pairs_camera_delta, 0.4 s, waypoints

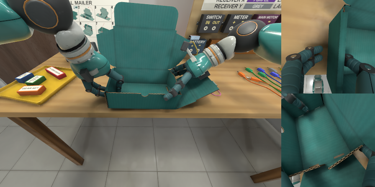R 89 -32 378, -73 46 51, 27 -48 83, 126, tips 0 -102 126, 12 58 144, -12 98 131. L -106 -12 353, 15 50 86, 98 -15 -9, 33, tips 0 30 145, 12 -20 146, -12 -20 147. Base. Head 0 42. Camera 265, 0 -74 -67

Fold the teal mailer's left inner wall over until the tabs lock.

R: position x=+1 y=+0 z=+0 rotation rx=+0.2 ry=+0.0 rz=+0.0 thumb thumb_x=+0 thumb_y=+1 thumb_z=+0 index index_x=+0 index_y=-3 index_z=+0 middle middle_x=+0 middle_y=-1 middle_z=+0 | L: position x=+0 y=+6 z=+7 rotation rx=+0.0 ry=-4.5 rz=+5.1 grip=-1 thumb thumb_x=+0 thumb_y=-1 thumb_z=+0 index index_x=+0 index_y=+0 index_z=+0 middle middle_x=+0 middle_y=+0 middle_z=+0 | base forward=+0 left=+0 turn_left=+0.0
